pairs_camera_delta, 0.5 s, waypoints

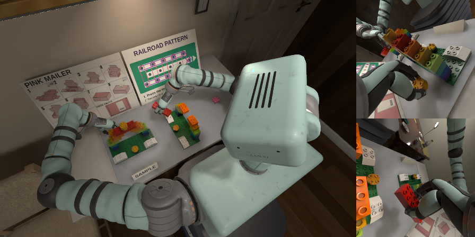R -78 -45 798, -28 33 90, -54 72 -44, 26, tips 13 19 104, 18 57 105, 3 57 105. L -317 65 800, -3 51 86, -97 19 -15, 25, tips 12 -19 104, 19 -57 105, 4 -56 105. Base. Camera 798, 4 -51 -86

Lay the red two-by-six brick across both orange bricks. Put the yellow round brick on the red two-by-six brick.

R: position x=+109 y=-4 z=-46 rotation rx=-1.4 ry=+11.0 rz=+18.5 grip=-15 thumb thumb_x=+2 thumb_y=+23 thumb_z=-7 index index_x=-1 index_y=-13 index_z=-4 middle middle_x=+0 middle_y=-9 middle_z=-3 | L: position x=+0 y=+0 z=+0 grip=-14 thumb thumb_x=+3 thumb_y=-21 thumb_z=-6 index index_x=-1 index_y=+15 index_z=-5 middle middle_x=+0 middle_y=+6 middle_z=-2 | base forward=+0 left=+1 turn_left=+0.0
